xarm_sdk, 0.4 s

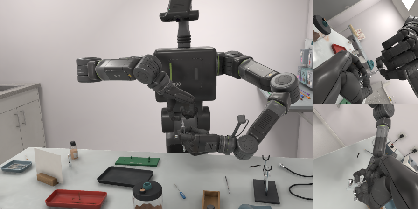R 447 -31 209, -5 6 -100, -23 97 7, 6, tips 18 32 107, 18 62 108, 6 43 74, -10 40 66, -22 39 59. L 437 -41 176, -65 -73 21, -75 67 2, 0, tips 18 -36 106, 19 -55 108, 7 -45 62, -11 -43 55, -23 -42 51. Base. Camera 1377 -71 502, -97 -5 -24, -4 100 -4
right.set_servo_cartesian([446.6, -30.7, 208.7, 176.2, -1.8, -166.7])
right.set_gripper_position(56)
right.move_thumb(17.6, 31.6, 106.7)
right.move_index(18.2, 62.4, 108.0)
right.move_middle(6.5, 43.4, 73.7)
right.move_ring(-9.9, 40.3, 65.9)
right.move_little(-21.5, 39.0, 59.4)
left.set_servo_cartesian([436.6, -40.9, 176.3, 5.9, -77.6, 42.4])
left.set_gripper_position(0)
left.move_thumb(18.1, -35.7, 105.9)
left.move_index(18.7, -55.3, 107.7)
left.move_middle(6.6, -45.4, 62.4)
left.move_ring(-10.6, -43.3, 55.3)
left.move_little(-22.5, -42.4, 50.9)
base.move(0.0, 0.0, 0.0)

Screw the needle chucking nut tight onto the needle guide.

right.set_servo_cartesian([443.4, -27.9, 208.7, 175.0, -0.8, -118.5])
right.set_gripper_position(55)
right.move_thumb(17.6, 31.1, 106.2)
right.move_index(18.8, 61.8, 108.0)
right.move_middle(6.5, 43.7, 73.7)
right.move_ring(-9.9, 40.3, 65.5)
right.move_little(-21.1, 39.2, 58.7)
left.set_servo_cartesian([436.8, -39.9, 176.5, 5.9, -77.6, 42.5])
left.move_thumb(19.9, -55.2, 94.9)
left.move_index(24.0, -35.2, 90.7)
left.move_middle(6.6, -45.4, 61.9)
left.move_ring(-10.8, -43.5, 54.9)
left.move_little(-21.6, -42.1, 50.2)
